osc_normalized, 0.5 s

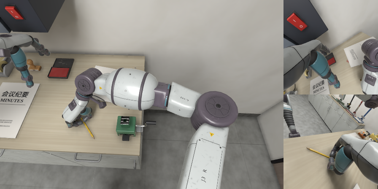R 587 121 2, 0 0 -100, -57 82 0, 0, tips 24 44 133, 28 66 136, 9 54 84. L 692 222 272, 0 0 -100, -100 0 0, 119, tips 22 14 152, 30 -130 154, 6 -130 154. Camera 335 -181 711, 50 4 -86, 5 -100 -1

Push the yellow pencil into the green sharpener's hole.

[-0.001, -0.006, 0.201, 0.013, -0.005, 0.014, 1.00, 0.000, 0.000, 0.000, 0.000, 0.000, 0.000, 0.000, 0.006, -0.024, 0.000, 0.000, 0.000, 0.000, 0.000, 0.000, -1.00, 0.000, 0.000, 0.000, 0.000, 0.000, 0.000, 0.000, 0.000, 0.000]
